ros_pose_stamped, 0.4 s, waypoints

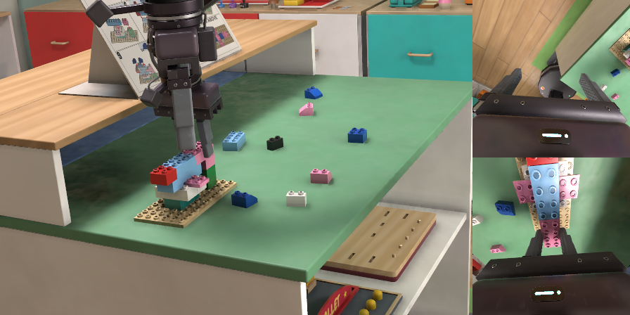R 583 -100 83, -5 -20 -98, 96 -28 0, 31. L 491 283 246, 1 0 -100, 26 -97 1, 110. Base. Camera 241 1167 519, 20 -92 -33, -98 -18 -8
right_pose: {position: {x: 0.5826, y: -0.0999, z: 0.0826}, orientation: {x: 0.795, y: 0.597, z: -0.082, w: 0.064}}
right_gripper: {position: 0.0305}
left_pose: {position: {x: 0.4913, y: 0.2828, z: 0.2463}, orientation: {x: 0.992, y: 0.130, z: 0.002, w: 0.002}}
left_gripper: {position: 0.1100}
base: {forward: 0.0000, left: 0.0000, turn_left: 0.000}

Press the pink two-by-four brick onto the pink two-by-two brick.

right_pose: {position: {x: 0.5826, y: -0.0996, z: 0.0826}, orientation: {x: 0.795, y: 0.597, z: -0.082, w: 0.064}}
right_gripper: {position: 0.0455}
left_pose: {position: {x: 0.4925, y: 0.2827, z: 0.2462}, orientation: {x: 0.992, y: 0.130, z: 0.002, w: 0.002}}
